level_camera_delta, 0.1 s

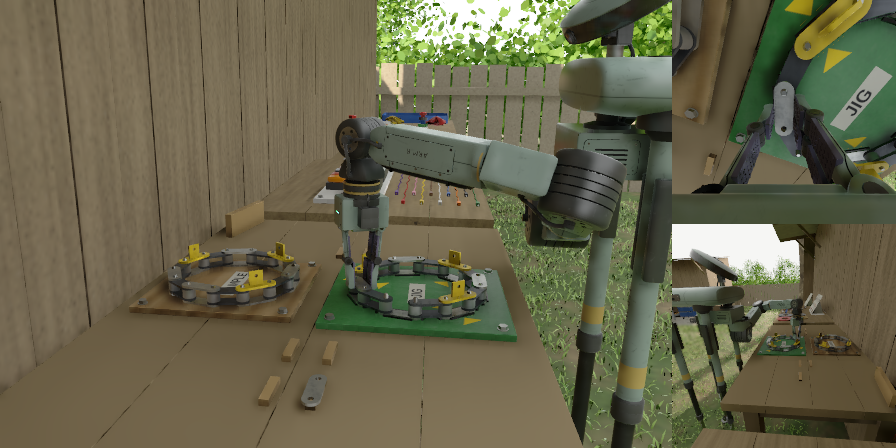R 43 356 1012, 0 100 0, 96 0 28, 23. Base. Camera 412, 0 25 97, 100 0 0

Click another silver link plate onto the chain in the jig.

R500505500500500499490
